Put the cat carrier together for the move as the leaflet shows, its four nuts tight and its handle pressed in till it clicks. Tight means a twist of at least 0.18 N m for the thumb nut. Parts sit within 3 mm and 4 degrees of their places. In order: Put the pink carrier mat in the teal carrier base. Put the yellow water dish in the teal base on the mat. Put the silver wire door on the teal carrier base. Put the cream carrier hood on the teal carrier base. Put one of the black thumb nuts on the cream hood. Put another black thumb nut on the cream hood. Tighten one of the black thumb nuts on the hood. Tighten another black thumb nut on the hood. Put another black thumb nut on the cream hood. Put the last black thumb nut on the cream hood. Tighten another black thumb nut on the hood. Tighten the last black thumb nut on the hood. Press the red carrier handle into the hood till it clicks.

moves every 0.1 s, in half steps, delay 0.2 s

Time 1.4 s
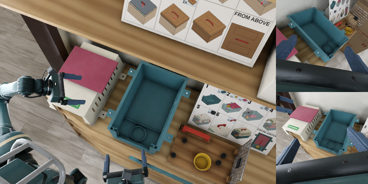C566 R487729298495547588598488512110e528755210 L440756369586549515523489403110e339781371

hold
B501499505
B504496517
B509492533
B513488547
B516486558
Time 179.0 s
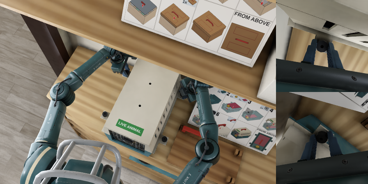C566 R552808389481597518521522405026e560749304 L481813419525597493452507413025e418762366

R501500498478608518500 L500498500528610489500
R501500498479608519500 L499500502530610488500
R501502498481606520500 L499502502530606488500
R501502498480606522500 L499500502531606487500
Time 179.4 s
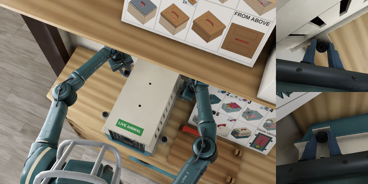C566 R552808389481597517442503418024e559747305 L481812418525597492405523480026e420761366

R499502497479602521500 L498500504532602489500
R499500497486564515500 L501502503521564493500
R498500499
L501500503503502499500
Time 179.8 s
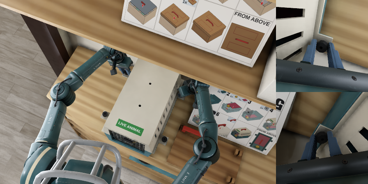C566 R552809389480596519405486473025e560746304 L481812419526596493416526547026e418762366

hold
R498500499501492498510 L499500502499492502510
R498500499507454490509 L499502502487456505508
R500500500515414483500e494500504 L500502500472414506500
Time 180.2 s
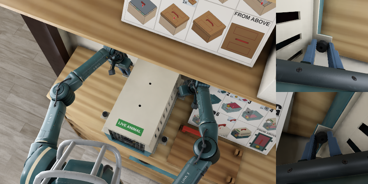C566 R552809389480596519405486472026e560746304 L481812419526596493415526547031e417762366

R500500500519396480500 L501502498469396509500
R500500500519392480500 L501502498470392512500
R500500500521390481500 L503502499470390512500
R502500501521392481500 L503500499472390511500
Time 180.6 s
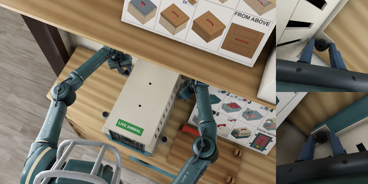C566 R552809389481597517447504416034e558747305 L481813419525597492406522475034e419761366

R502500501522392482500 L501500498474392507500
R500500500525392481500 L500500500475392505500
R500500500529394481500 L499500502473392505500
R499500502532392480500 L500500500471390504500
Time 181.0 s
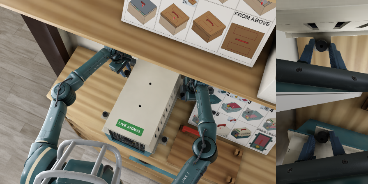C566 R552809389481597517526522406034e560749304 L481813419525597494455506411034e418762366

R500502500528394476500 L500500500471392504500
R500502500522394473500 L500500500469392505500
R500500500521392477500 L500500500468392506500
R500500500521392481500 L500500500468392506500e506508501
